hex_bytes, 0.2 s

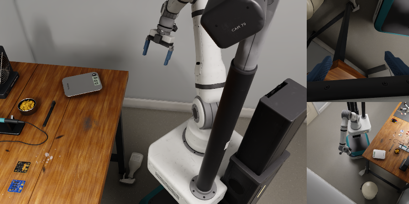R 37 836 1080, -26 91 -34, 82 2 -57, 110. Camera 1736, 2 73 69, 100 -3 0

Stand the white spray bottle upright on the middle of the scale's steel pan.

9C67C89A67B981779A00E
